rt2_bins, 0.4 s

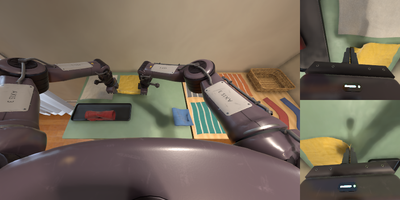R 567 55 838, 9 14 -99, -100 5 -8, 2. L 578 276 837, 9 -1 -100, 100 -4 9, 2. Base. Head 0 60. Camera 124 2 1508, 49 0 -87, 0 -100 0

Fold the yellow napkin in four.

0 128 126 128 128 128 128 251 128 127 128 128 128 128 250 128 128 128 128 128
